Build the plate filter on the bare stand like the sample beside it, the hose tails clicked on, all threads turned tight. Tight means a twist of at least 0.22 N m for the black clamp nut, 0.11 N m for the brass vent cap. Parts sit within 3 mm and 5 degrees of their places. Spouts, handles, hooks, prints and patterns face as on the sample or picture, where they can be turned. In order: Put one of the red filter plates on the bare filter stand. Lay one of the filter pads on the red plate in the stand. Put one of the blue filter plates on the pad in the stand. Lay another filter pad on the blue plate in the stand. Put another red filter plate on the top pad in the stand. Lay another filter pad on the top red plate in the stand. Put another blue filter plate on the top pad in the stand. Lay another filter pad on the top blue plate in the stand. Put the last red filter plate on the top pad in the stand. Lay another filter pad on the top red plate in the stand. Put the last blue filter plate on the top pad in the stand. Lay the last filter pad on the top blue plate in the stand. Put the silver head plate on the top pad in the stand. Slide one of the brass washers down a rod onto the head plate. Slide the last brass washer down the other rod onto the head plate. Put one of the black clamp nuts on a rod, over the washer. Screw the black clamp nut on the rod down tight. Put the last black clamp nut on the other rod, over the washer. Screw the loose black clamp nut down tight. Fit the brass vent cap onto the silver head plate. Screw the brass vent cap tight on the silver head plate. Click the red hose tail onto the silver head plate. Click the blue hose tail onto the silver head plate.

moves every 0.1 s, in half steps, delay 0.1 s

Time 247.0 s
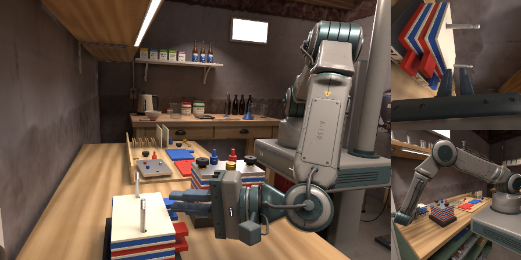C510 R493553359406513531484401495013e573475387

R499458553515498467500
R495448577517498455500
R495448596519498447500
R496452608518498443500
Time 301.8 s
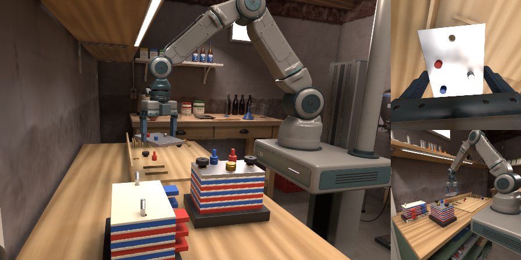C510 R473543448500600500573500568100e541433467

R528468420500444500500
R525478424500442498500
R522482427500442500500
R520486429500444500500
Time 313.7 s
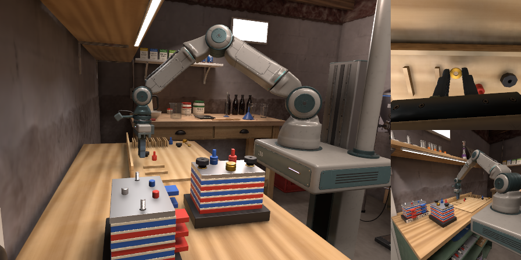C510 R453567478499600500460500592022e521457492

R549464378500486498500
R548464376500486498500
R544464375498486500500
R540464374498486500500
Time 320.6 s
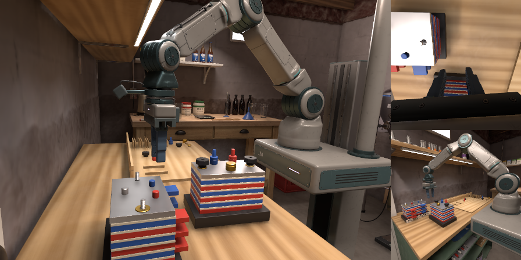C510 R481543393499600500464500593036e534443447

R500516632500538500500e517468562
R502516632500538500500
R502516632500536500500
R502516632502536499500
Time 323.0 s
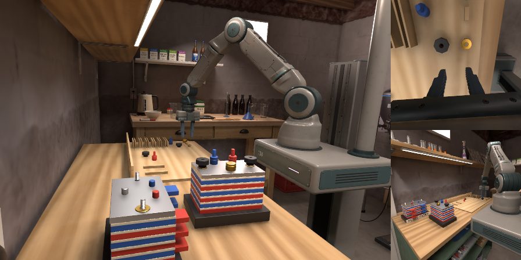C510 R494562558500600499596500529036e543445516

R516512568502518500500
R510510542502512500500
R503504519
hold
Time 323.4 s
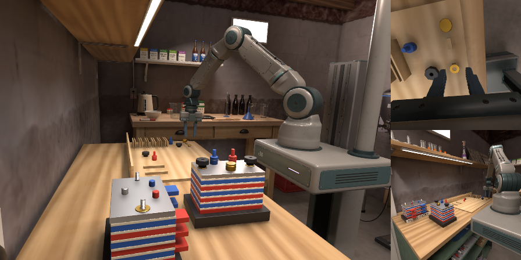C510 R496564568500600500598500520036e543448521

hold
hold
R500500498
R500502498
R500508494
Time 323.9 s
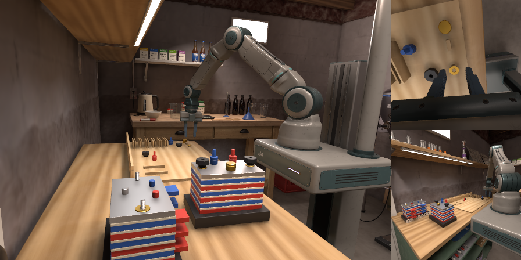C510 R496565568500600500598500520036e543448521

R497518489
R496530483
R497538479
R500538485
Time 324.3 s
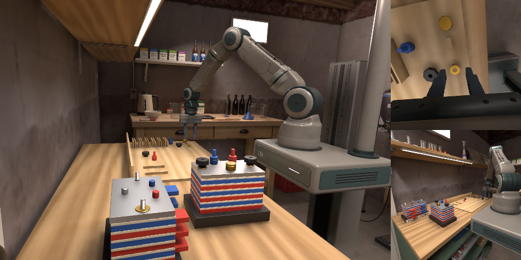C510 R495569566500600500598500520036e541450521

R500532494
R498522500
R498514500
hold
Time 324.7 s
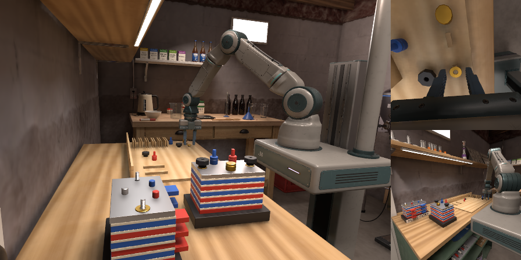C510 R495575564500600500598500520036e539453522

hold
hold
R500500500500500500497
hold
R500500500500500500497
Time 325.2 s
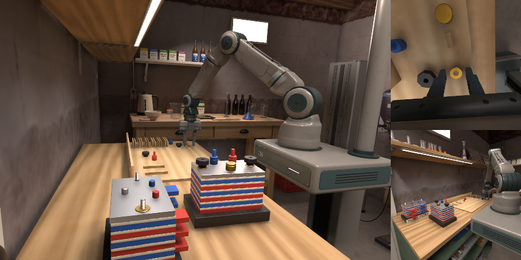C510 R495575564500600500598500520035e539453523

R500500500500500500497
R500500500500500500497
R500500500500500500497
R500498500500500500497
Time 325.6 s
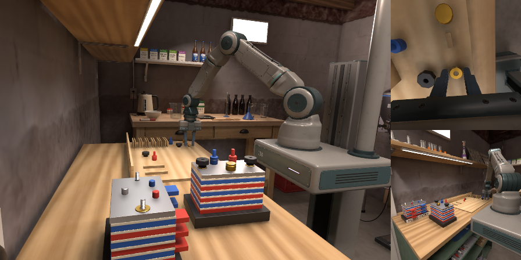C510 R495576564500600500598500520029e539453523

R502498500500500500497
R502500500500500500497
R500500498500500500497
hold
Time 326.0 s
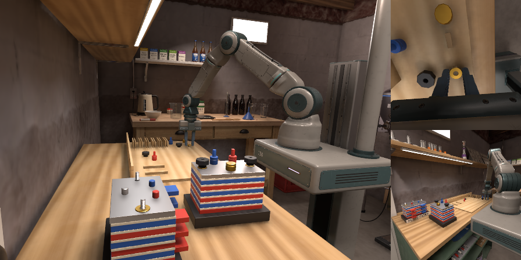C510 R495575564500600500598500520024e539453523

R500500500500500500497
R500498500
R500490498
R496482491500496500500
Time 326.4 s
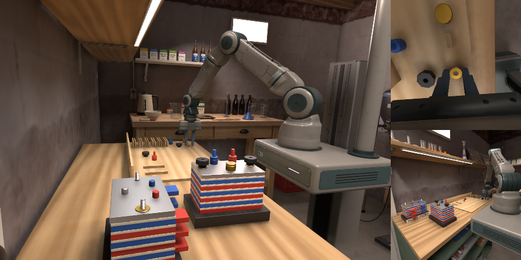C510 R495575564500600500598500520023e539453523

R491478469500490500500
R483478444500482500500
R476476414500472500500
R471474392500464500500
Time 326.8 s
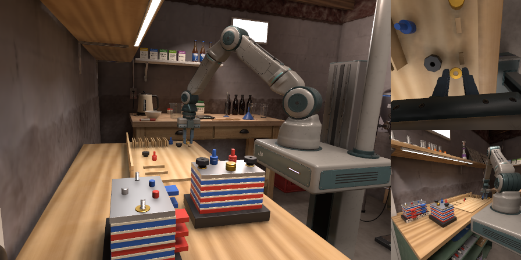C510 R493571556500600500596500529023e540449519

R467474376500460500500
R467476370499460498500
R469478369499460498500
R469478369500460500500
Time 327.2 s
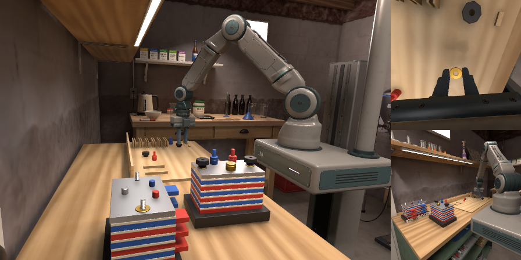C510 R487566531500600500584500554023e539443506

R471478369500460500500e501478447
R471476369500460500500
R473478370498462500500
R475478370498462500500
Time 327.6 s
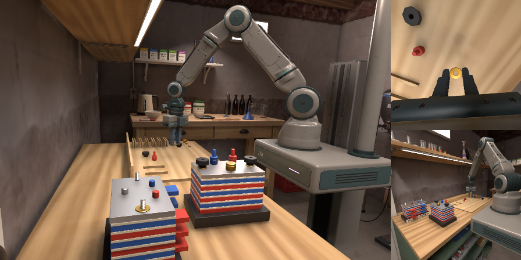C510 R481561504500600500565500576023e539438495

R475478368500462500500
R475478368500460500500
R478478367500460500500
R479478369498462500500
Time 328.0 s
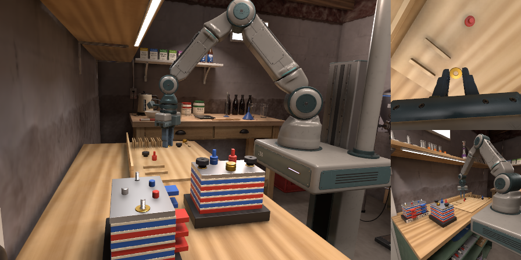C510 R476557477500600500542499591023e538436483

R482478368498462500500
R484478368500462500500
R484478366500462500500e488510456
R486478367500462502500
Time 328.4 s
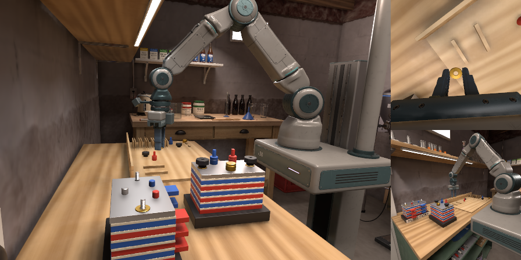C510 R472552450500600501516499599023e536437472

R487478369498462500500
R490478368498460500500
R490478366500460500500
R492478366500462502500
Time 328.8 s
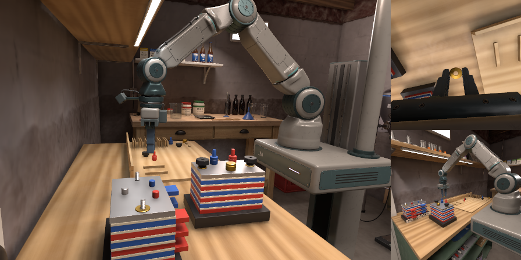C510 R470548423501600500488500599023e533440463

R496476367500462502500
R498476368500460500500
R500478368500460500500
R502482369498462500500
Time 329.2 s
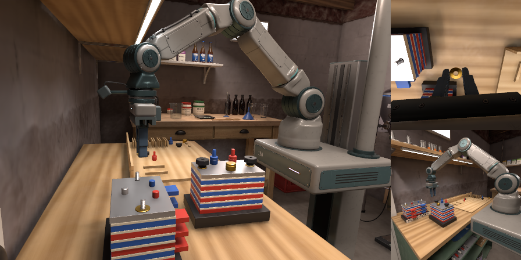C510 R469542392500600500457500590023e529449446

R505486382498466500500
R506492401500470500500
R505502431500478502500
R504510458500486502500
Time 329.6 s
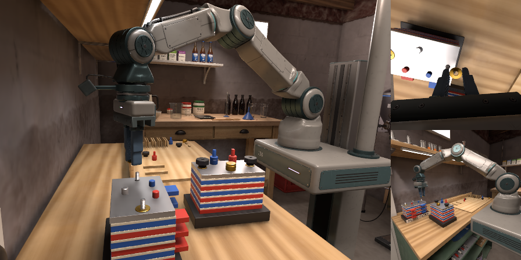C510 R470540373501600500440500580023e527457436

R502508484
hold
hold
hold
R503500503e496500509
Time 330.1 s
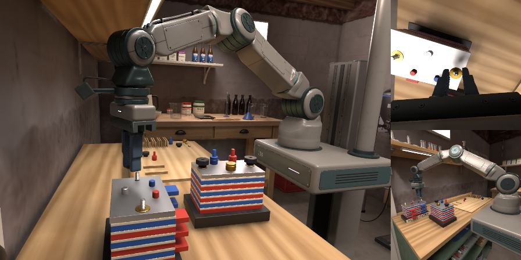C510 R471542369500600500437500578023e527460433

R507502506e498496510
R508502508
R508502508
R509504506
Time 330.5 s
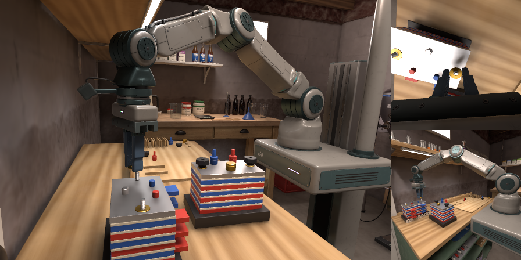C510 R472542370500600500437500578023e527459434

R507504506
R503504503
R501506502
R502508500
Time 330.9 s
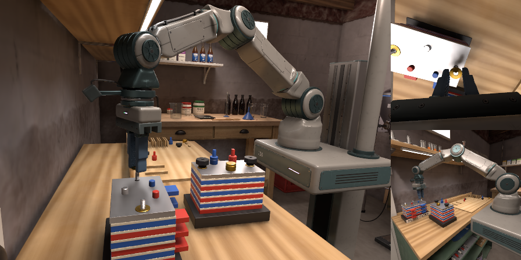C510 R473543371500600500437500578023e527458435

R502508500
R500508500
R500510500
R500510500
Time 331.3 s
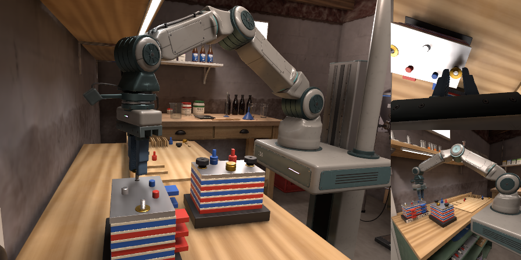C510 R473544371500600500437500578023e527458435

R500508500
R500508502
R500510500
R500510500
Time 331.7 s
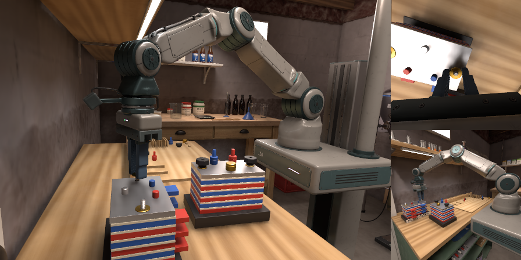C510 R473546371500600500437500578023e526459435

R500510500
hold
hold
hold
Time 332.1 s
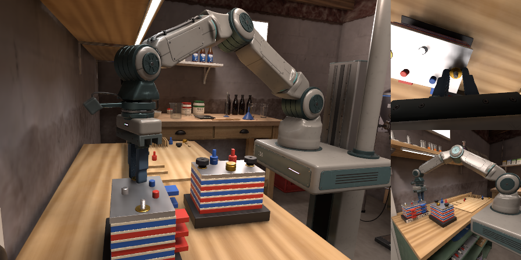C510 R473548371500600500437500578023e526459434

R500496500500500500513
R500492500
R500488500
R500488500
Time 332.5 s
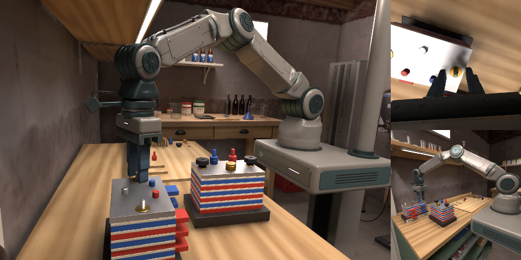C510 R473547371500600500437500578036e526459435

R500488500
R501484502
R506474508
R512468519
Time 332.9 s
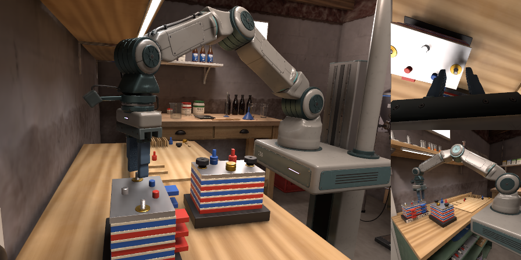C510 R473544371500600500437500578036e527458435

R523480547500504500500
R530498578500506500500
R531514609500510500500
R525522624500514500500
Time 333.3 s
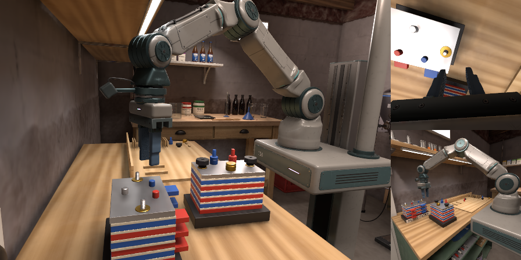C510 R478542383499600500439500579036e531449442

R518524632500516498500
R510524632500516498500e515464572
R504524633500518498500
R500524632500518500500
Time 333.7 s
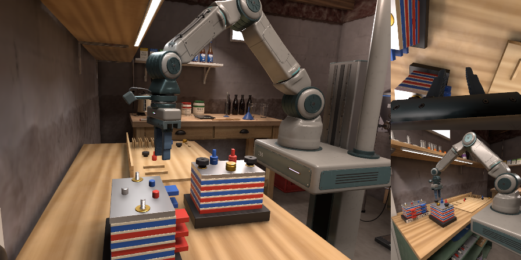C510 R481547410500600500449500586036e535439456

R498522631500518500500
R496522633500518500500
R493520634500518500500
R491520634500518500500
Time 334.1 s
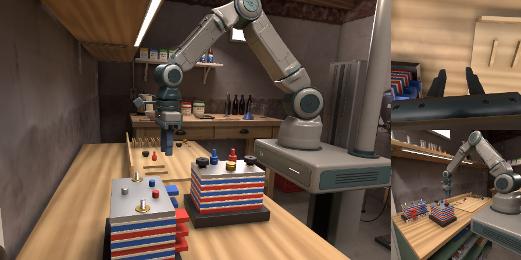C510 R481552437500600499460500592036e538435469

R491518634502518500500
R491518634502518499500
R491518634500518498500e500508564
R491518634500518500500e500510566
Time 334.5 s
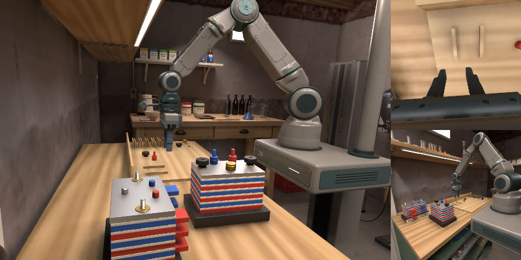C510 R479555464500600500472500596036e539435480

R491516636500518500500
R491514634502516500500
R493514634502516500500
R496514633500516500500
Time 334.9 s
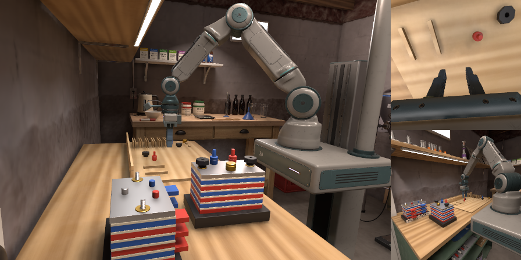C510 R477559492500600500484500599036e539437493

R495514635500518500500
R498514633500516500500
R499514634502516500500
R503514635502514500500
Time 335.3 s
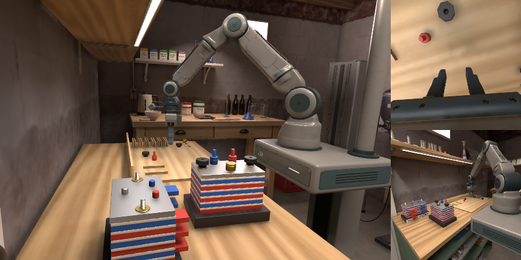C510 R476562519500600499496501600036e539442506

R508514634500514500500
R510512632500512500500e512538569
R513512623502512500500
R513512604502510500500
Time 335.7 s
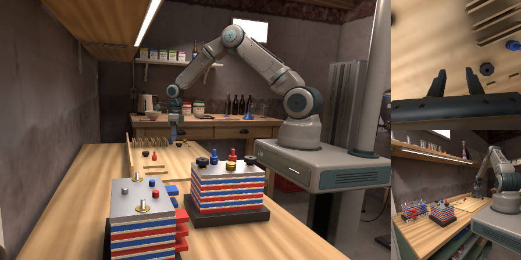C510 R478565550500600500507500600036e540451522

R513512573
R509512546
R505506522
hold
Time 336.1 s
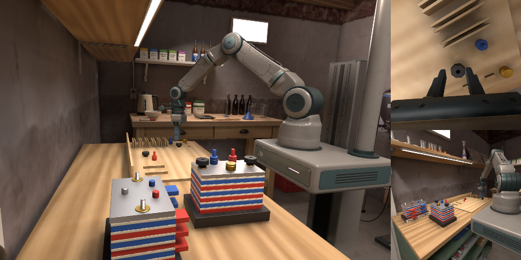C510 R480567560500600500509500600036e541455527

hold
R500500498500502500500
hold
hold
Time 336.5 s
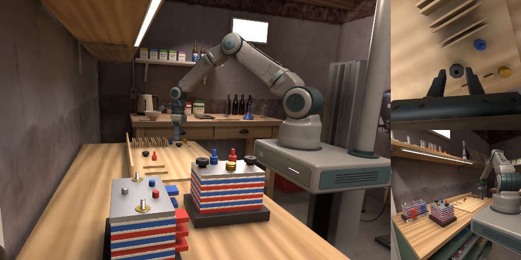C510 R480567561500600500510500600036e541455527

R506508500500500500506
R513518499
R515530500
R510534500
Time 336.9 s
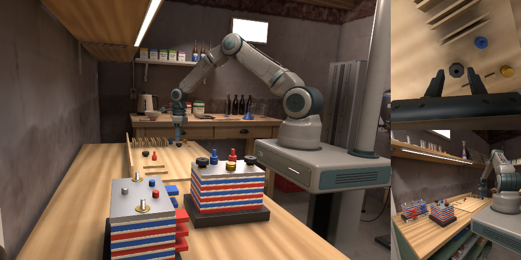C510 R481569560500600500510500600042e541456528

R506532500
R502524500
R500512500
R500504500
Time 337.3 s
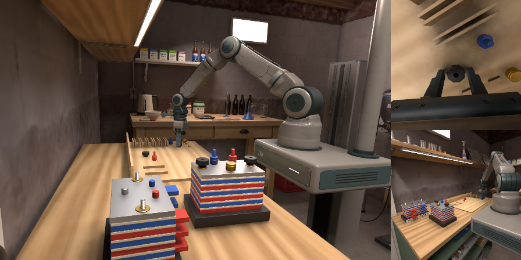C510 R482575561500600500510500600042e540458529

hold
hold
R500498500500500500476
hold
hold
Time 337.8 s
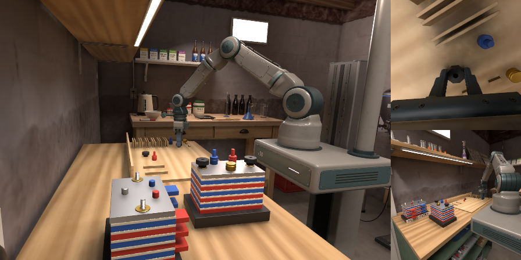C510 R482575561500600500510500600031e540459529

R500500500
R500496500
R499486498500498500500
R498480483500490500500
R495480462500480500500
R490480434500466500500
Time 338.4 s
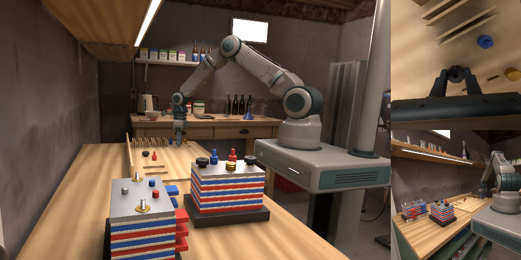C510 R482573560500600500507500600031e541457528

R487476410500454500500
R487476396500446500500
R487476387500442500500
R488476384500442500500
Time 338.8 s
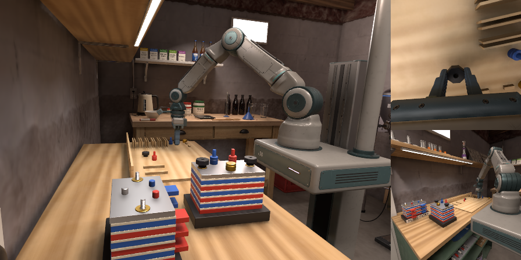C510 R480568543500600500477500597031e541450522

R490476382500442500500
R492478383500442500500e502476468
R491478380498442500500
R493478381498442500500
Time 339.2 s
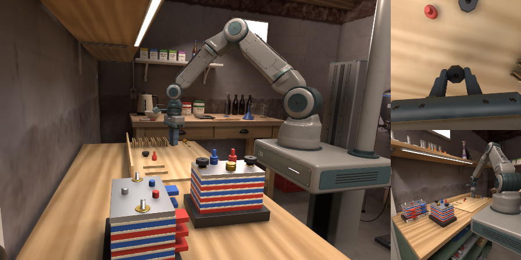C510 R478564519500600501440499580031e541444513

R493478381500440500500
R495478379500440500500
R497478380500442500500
R498478378498442500500
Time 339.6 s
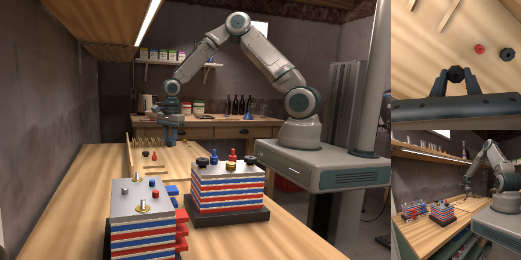C510 R477559494500600500412500548031e540441505

R498480376498442500500
R498480376500442500500
R500480376500442500500
R502478377500442500500
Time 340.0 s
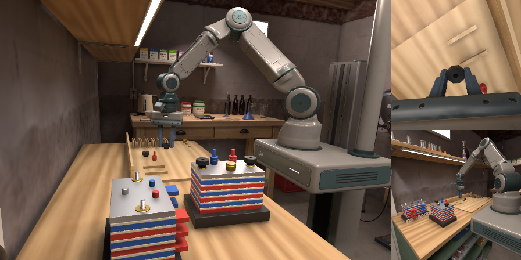C510 R476555469500600500400500508031e537440497

R504480377500442500500e478512466
R502480375500440500500
R503482373498440500500
R505480373498442500500
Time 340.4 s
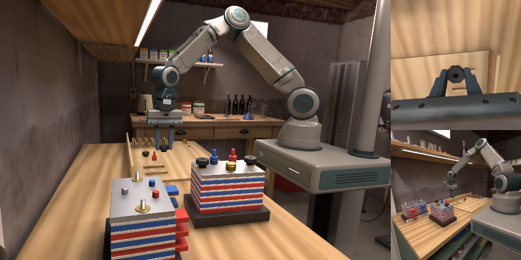C510 R477551444500600501406500466031e533442489

R507482374498442501500
R509482374500442502500
R508482376500442500500
R509482374500442500500
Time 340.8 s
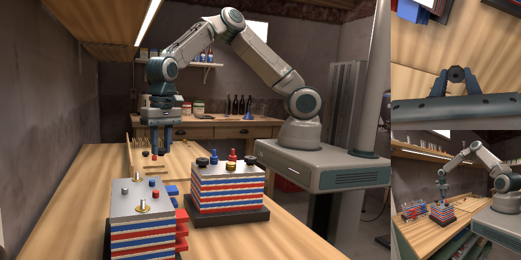C510 R478547418500600500428500431031e527446478

R509482374500442500500
R511484373500440502500
R513484373498440501500e476546424
R513484375498442500500e479550419
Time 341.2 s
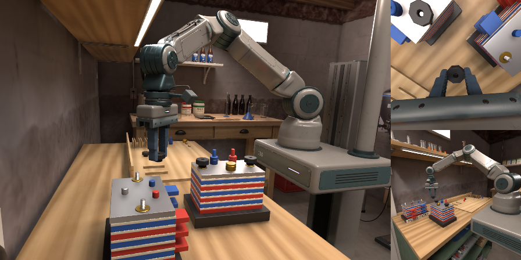C510 R480543392500600500463500407031e521453463

R513486375500442500500e487552410
R515488376500442502500e496554402
R517490374500442502500
R516490386500446502500
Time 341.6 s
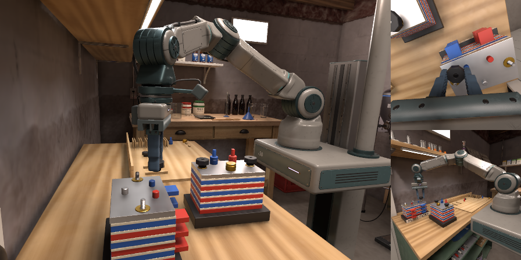C510 R484540363500600500509500400031e519467440

R515494401500452502500
R510498426500464502500
R506502452498476500500
R502504474498488500500
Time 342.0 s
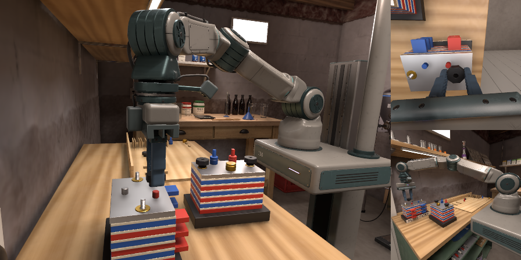C510 R486539346500600501537501407031e522475426

hold
hold
R500498502500500500500
hold
